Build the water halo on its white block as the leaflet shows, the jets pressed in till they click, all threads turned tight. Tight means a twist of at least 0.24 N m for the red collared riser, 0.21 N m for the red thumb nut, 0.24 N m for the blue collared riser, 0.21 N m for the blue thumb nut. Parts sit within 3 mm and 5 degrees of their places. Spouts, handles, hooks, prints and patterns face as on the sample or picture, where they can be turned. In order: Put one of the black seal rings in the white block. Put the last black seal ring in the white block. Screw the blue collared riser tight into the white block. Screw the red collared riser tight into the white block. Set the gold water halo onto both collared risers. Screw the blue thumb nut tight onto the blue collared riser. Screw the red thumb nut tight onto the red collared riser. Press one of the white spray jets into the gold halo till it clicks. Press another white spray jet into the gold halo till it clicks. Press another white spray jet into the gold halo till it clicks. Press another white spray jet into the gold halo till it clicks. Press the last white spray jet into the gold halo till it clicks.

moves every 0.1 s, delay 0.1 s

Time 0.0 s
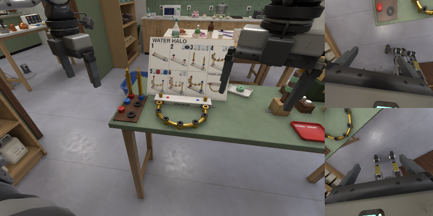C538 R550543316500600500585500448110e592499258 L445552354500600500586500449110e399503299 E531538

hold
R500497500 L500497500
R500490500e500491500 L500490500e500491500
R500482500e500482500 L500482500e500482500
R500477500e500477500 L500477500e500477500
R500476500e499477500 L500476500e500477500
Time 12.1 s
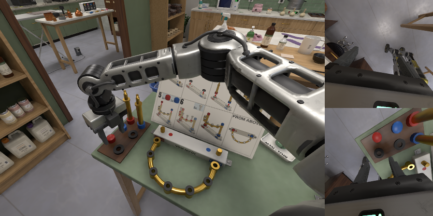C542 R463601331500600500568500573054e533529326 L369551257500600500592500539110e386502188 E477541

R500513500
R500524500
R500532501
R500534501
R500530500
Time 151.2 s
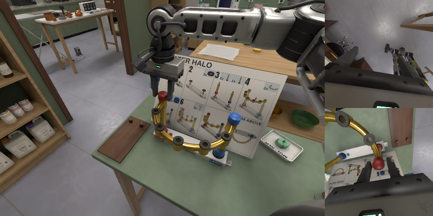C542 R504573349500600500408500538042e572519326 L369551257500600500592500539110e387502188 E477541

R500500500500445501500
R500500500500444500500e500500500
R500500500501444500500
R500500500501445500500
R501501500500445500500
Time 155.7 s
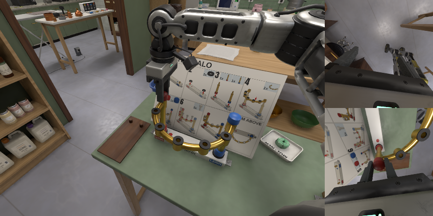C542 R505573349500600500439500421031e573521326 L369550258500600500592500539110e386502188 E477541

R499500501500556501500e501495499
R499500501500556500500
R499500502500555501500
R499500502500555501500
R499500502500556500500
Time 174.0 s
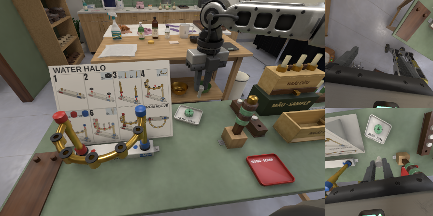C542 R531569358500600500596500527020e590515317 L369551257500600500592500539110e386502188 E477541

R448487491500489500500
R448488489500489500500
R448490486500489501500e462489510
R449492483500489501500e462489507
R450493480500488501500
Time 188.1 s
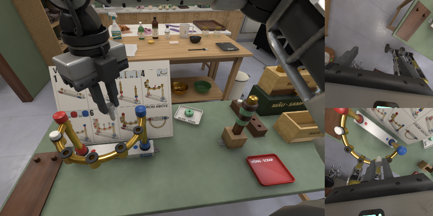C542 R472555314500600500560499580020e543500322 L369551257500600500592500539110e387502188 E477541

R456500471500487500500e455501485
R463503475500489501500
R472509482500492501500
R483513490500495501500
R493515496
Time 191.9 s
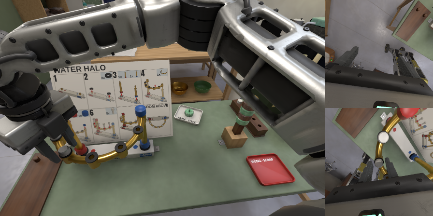C542 R448573299499600500540500592034e519509317 L369550257500600500592500539110e387502188 E477541

R500490500
R503484502
R507478505500501500500
R515480511500504500500
R526489519500507500500
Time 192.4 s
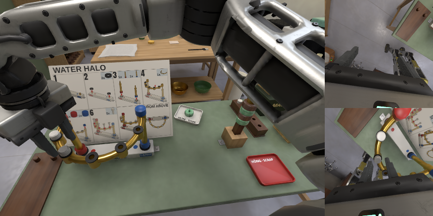C542 R450567300498600501540500591034e521506317 L369550257500600500592500539110e387502188 E477541

R536497526500510500500
R542500531500511499500
R545500533500512499500e546497511
R545500533500512499500e547498508
R545500532500512500500e546500505
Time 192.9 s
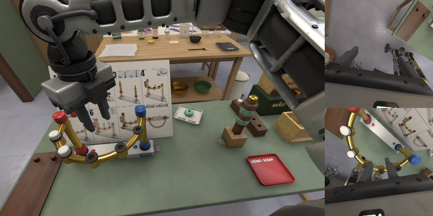C542 R469564314499600501556500583034e541504323 L369550257500600500592500539110e387502188 E477541

R545501532500512500500
R545501532500512499500
R545501531500512499500
R546502531500512500500
R547504529500512500500e542506492
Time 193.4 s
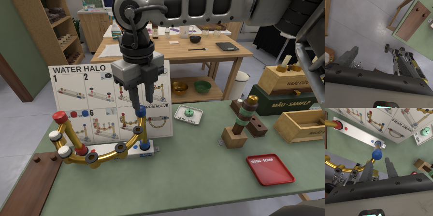C542 R496564333499600501575500566034e571507323 L369551257500600500592500539110e387502188 E477541

R548506528500512499500
R547507527500512499500
R548509525500513499500
R549511524500513500500
R550512522500512500500
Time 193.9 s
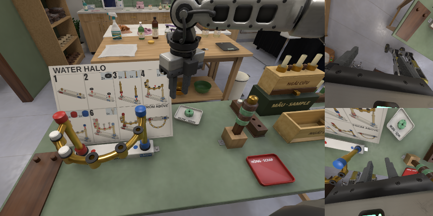C542 R522568347500600501588500547034e590513317 L369551257500600500592500539110e386502188 E477541

R550513520500512499500e527510485
R549514519500512499500e525509484
R549515518500512500500e523510484
R550517516500512500500
R550518515500512500500
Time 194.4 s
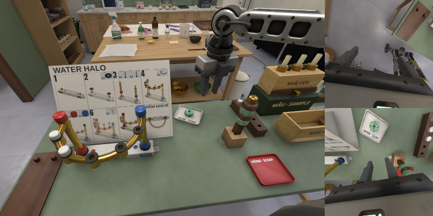C542 R546575356500600500596500528034e602518310 L369550257500600500592500539110e387502188 E477541

R550519514500512499500
R550519514500512499500
R550519514500512500500
R550519514500512500500
R550518514500512500500
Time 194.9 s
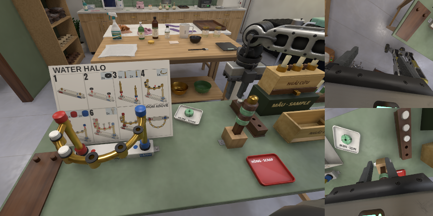C542 R574585364500600500600500506034e610525302 L369550257500600500592500539110e387502188 E477541

R549518514501512499500
R544520513501511499500
R534522510500508500500
R521521506500505500500e495500506
R509518503e497500504
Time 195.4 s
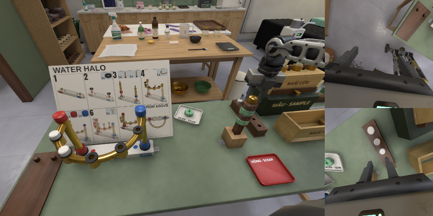C542 R599597371500600500599500485034e611528301 L369550257500600500592500539110e386502188 E477541

R502511502
R500505500
R500501500
hold
hold
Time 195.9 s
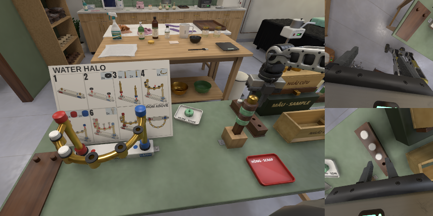C542 R600601371500600500599500484034e611528302 L369550257500600500592500539110e386502188 E477541

R500505500
R500511500
R500518501
R500522501
R500519501
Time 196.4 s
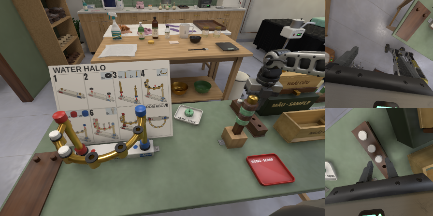C542 R600608371500600500599500484034e609530304 L369550257500600500592500539110e386502188 E477541

R500513500
R500506500
hold
hold
R500500500500500500466
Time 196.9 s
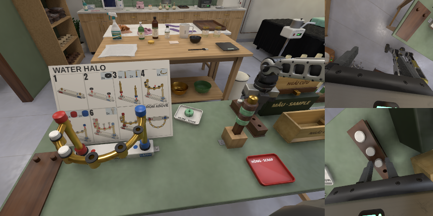C542 R600612371500600500599500484034e609531304 L369550257500600500592500539110e387502188 E477541

hold
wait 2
R500499500
R499494500
R499486500
R500473500
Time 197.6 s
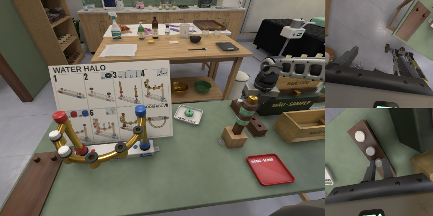C542 R600611371500600500599500484020e609531304 L369550257500600500592500539110e386502188 E477541

R499463499
R490463496500498500500
R480467493500495500500
R468472490499491500500
R458474487499489500500
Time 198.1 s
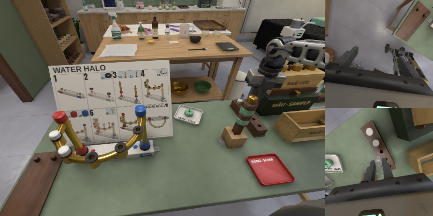C542 R594592369500600501599500489020e612527300 L369550257500600500592500539110e386502188 E477541

R454475485500488500500e498490501
R454475484500488500500e496490504
R453475484499488500500e493490507
R453476484499488500500
R453476484500488501500
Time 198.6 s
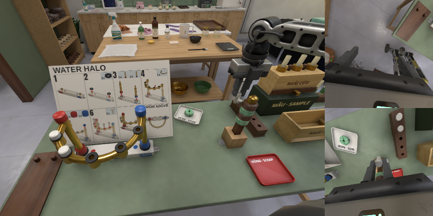C542 R569579361501600500599499512020e610522303 L369551257500600500592500539110e386502188 E477541

R453476484500488501500
R453476483499488500500
R453478482499487500500
R453480480500487501500e479483514
R453481479500487501500
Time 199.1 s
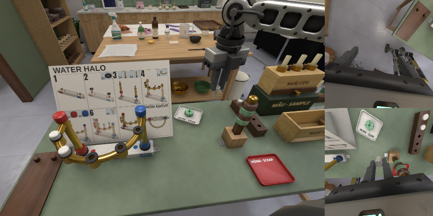C542 R547567353501600500595499532020e603517309 L369551257500600500592500539110e387502188 E477541

R454483477500488500500
R454485475500488500500
R454487473500487500500
R454489471499487500500e468485512
R455492470499487501500e467485510
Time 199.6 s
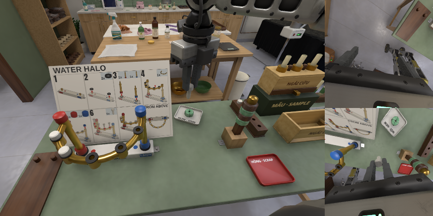C542 R519558339501600500583499556020e585507318 L369551257500600500592500539110e386502188 E477541

R455493469500488501500e465485508
R456495467500488501500e463486507
R457497466500488500500
R457499466500487500500
R458500465499487500500
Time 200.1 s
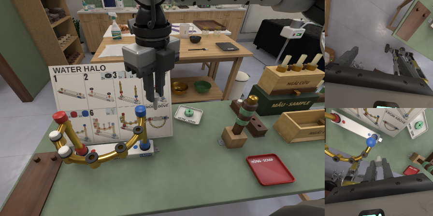C542 R497555324500600500570499571020e569501321 L369551257500600500592500539110e386502188 E477541

R458500465499488501500
R458500464500488501500e455492496
R459500465500488500500e455492493
R462501467500489500500e457496491
R469506474500491501500e466501493
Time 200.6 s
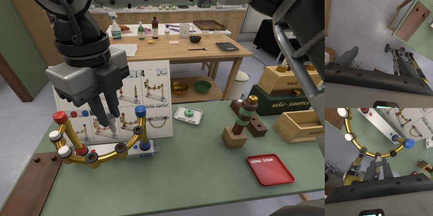C542 R472555303501600500550499587020e540497320 L369551257500600500592500539110e387502188 E477541

R479511482500494501500
R489514491
R496515497500499500500
R500509500
hold
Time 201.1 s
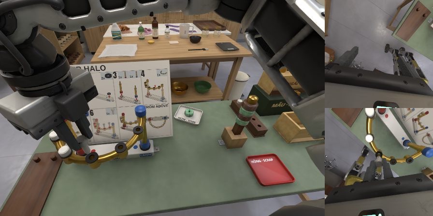C542 R464561296501600500543500590020e532500319 L369551257500600500592500539110e386502188 E477541

hold
R500504501
R500509501
R500511500
R500511500
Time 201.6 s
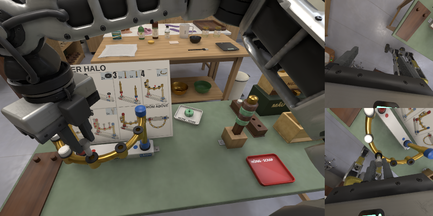C542 R464563297500600500543500590020e532501319 L369551257500600500592500539110e386502188 E477541

R500511500
R500512500
R500512500
R500512500
R500514500
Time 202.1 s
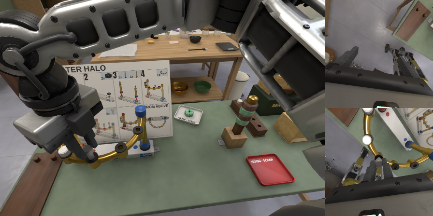C542 R464569297500600500543500590020e531504320 L369551257500600500592500539110e386502188 E477541

R500516500
R500519501
R500518501e498505501
R500518501
R500520501
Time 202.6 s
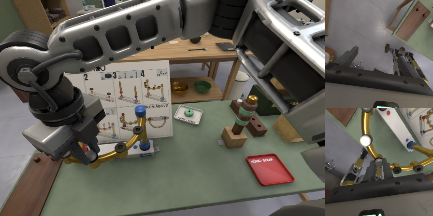C542 R464573297500600500543500590020e530505321 L369551257500600500592500539110e386502188 E477541

R500520501
hold
hold
R500513501
R501508501
R500503501
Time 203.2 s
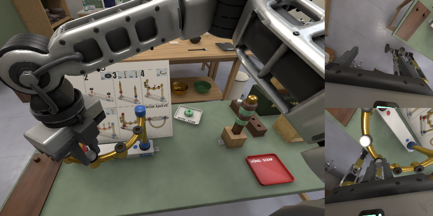C542 R464574297500600501543500590020e530505321 L369551257500600500592500539110e386502188 E477541

R500499501
R500498501
R500499501500500500500
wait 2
R500499501500500500514
hold
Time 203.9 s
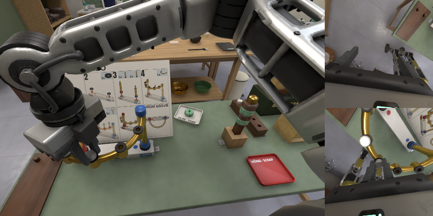C542 R464574297500600500543500590020e531505321 L369550257500600500592500539110e387502188 E477541

hold
hold
R500499499
R500493499
R501486500
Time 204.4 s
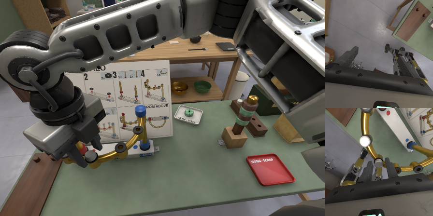C542 R464572297500600500543500590034e531505321 L369550257500600500592500539110e387502188 E477541

R504475503500501500500
R509469506500503500500
R519476512500506500500e523487501
R529488518500508500500e533492504
R538501524500511500500e542500507
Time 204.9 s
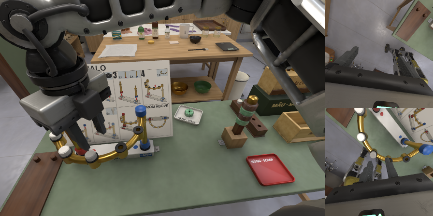C542 R472561302500600500550500587034e541499321 L369551257500600500592500539110e387502188 E477541

R544509528500513500500e547506507
R546513530500514500500e550509505
R546513530500514499500e550510502
R546513529500514499500e548513499
R546513529500514499500e548513495
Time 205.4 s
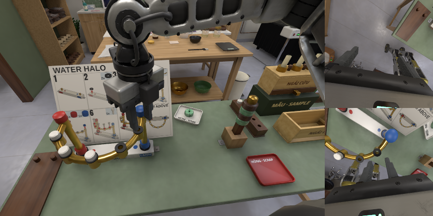C542 R496567317500600500570500571034e568504323 L369551257500600500592500539110e386502188 E477541

R547513529500513500500e547514491
R546513530500513500500e544513488
R546513530500514499500
R546513530500514499500
R546513529500514500500
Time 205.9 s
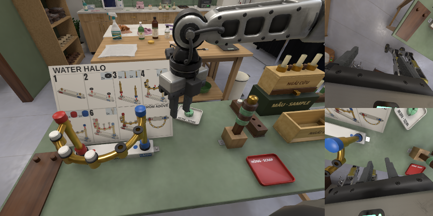C542 R519573331500600500585500553034e587510318 L369551257500600500592500539110e386502188 E477541

R546513530500514500500
R546513530500514499500
R546513530501513499500
R546512529501513500500e520510484
R546513529500514500500e515508487
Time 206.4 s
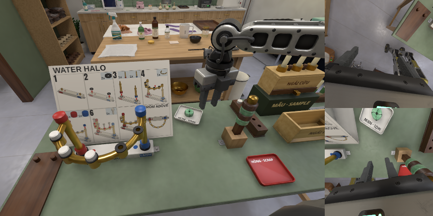C542 R544580347500600500595500530034e604520308 L369551257500600500592500539110e387502188 E477541

R546513530500514499500e511507490
R546513530500514499500e508506492
R546512530501514500500
R546512530501514500500
R546513529500513499500
